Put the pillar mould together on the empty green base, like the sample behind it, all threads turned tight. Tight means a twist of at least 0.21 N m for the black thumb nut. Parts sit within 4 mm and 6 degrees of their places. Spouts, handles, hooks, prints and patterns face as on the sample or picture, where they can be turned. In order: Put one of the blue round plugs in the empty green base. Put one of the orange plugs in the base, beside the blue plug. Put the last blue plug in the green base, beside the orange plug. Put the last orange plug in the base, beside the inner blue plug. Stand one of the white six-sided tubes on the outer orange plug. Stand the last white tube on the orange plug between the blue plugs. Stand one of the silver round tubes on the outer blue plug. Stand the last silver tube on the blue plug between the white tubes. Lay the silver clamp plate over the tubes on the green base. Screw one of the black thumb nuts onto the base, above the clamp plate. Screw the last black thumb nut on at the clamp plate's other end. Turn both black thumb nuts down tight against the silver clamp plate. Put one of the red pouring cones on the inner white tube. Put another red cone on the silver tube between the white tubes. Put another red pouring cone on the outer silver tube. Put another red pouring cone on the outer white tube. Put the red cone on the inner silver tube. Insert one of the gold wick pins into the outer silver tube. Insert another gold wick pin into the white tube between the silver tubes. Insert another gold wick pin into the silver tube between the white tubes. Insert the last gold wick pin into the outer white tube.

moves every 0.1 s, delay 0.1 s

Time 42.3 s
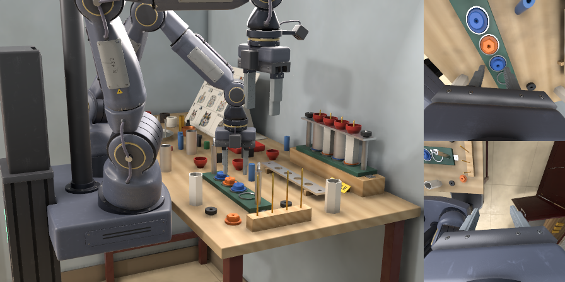C515 R522553514500600500556500417070e443494513 L515615609500600501600500490044e457503610

R474530515500481500500 L464464515
R476530516500481500500 L460469516
R479529518500480500500 L457472517
R482529519500480500500 L456473518
R486530521500480500500 L456473518
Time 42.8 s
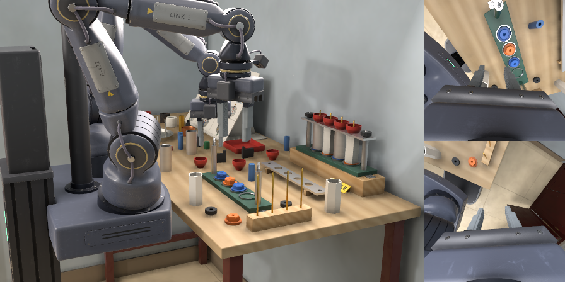C515 R509569522500600500582500443048e433497512 L496597617500600500600500490044e433492621

R489530522500481500500 L459475517
R492530524500480500500 L466480514
R495531525500480500500 L474485511
R500531526500480500500 L485491507
R503530527501480500500 L493495503
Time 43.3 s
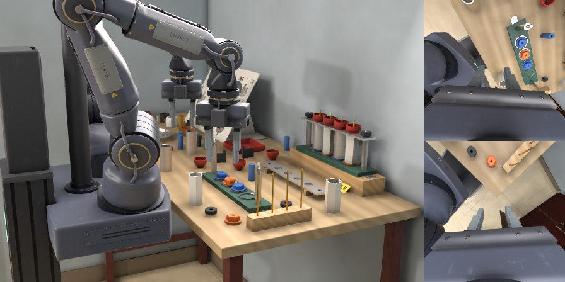C515 R504586534500600500597500476048e437497509 L477585625501600500599500490044e410491644

R505530528501481500500
R507530529500481499500
R509532530500481499500
R509535529500482500500
R509538525501484500500
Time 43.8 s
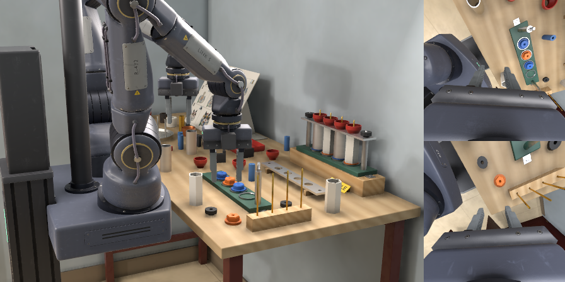C515 R508603549500600499599500512048e461494510 L475584625500600501600500490044e409491647

R508540521501487499500
R506536515500491499500
R504530511500494500500
R502517505501497500500
R500508502
